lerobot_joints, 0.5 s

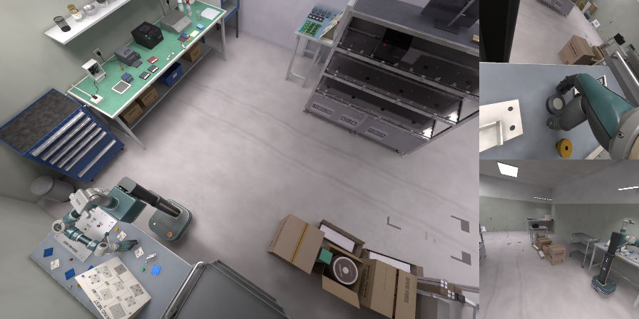R joints 73 26 -101 116 96 -55 -52, 273 82 868, 0 0 -100, -70 71 0, 66, tips 15 6 124, 24 87 125, 6 87 125, -10 40 66, -21 39 59. Torso joints 720. Base. Camera -127 846 2585, -36 -21 -91, -51 86 1
{"j1.pos": 72.5, "j2.pos": 25.8, "j3.pos": -101.2, "j4.pos": 116.4, "j5.pos": 96.1, "j6.pos": -54.7, "j7.pos": -52.2, "grip.pos": 69, "thumb_x.pos": 15.0, "thumb_y.pos": 6.2, "thumb_z.pos": 124.3, "index_x.pos": 24.2, "index_y.pos": 87.2, "index_z.pos": 125.1, "middle_x.pos": 5.8, "middle_y.pos": 87.4, "middle_z.pos": 125.0, "ring_x.pos": -9.9, "ring_y.pos": 40.2, "ring_z.pos": 65.8, "little_x.pos": -21.2, "little_y.pos": 38.9, "little_z.pos": 59.4, "t1.pos": 720.4, "forward.pos": 0.0, "left.pos": 0.0, "turn_left.pos": 0.0}

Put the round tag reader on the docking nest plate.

{"j1.pos": 72.4, "j2.pos": 25.8, "j3.pos": -101.3, "j4.pos": 116.2, "j5.pos": 95.9, "j6.pos": -54.6, "j7.pos": -52.3, "grip.pos": 56, "thumb_x.pos": 15.1, "thumb_y.pos": 12.6, "thumb_z.pos": 124.3, "index_x.pos": 23.8, "index_y.pos": 79.6, "index_z.pos": 125.1, "middle_x.pos": 5.8, "middle_y.pos": 81.2, "middle_z.pos": 125.0, "ring_x.pos": -10.0, "ring_y.pos": 40.3, "ring_z.pos": 65.7, "little_x.pos": -20.9, "little_y.pos": 39.0, "little_z.pos": 59.4, "t1.pos": 720.4, "forward.pos": 0.0, "left.pos": 0.0, "turn_left.pos": 0.0}
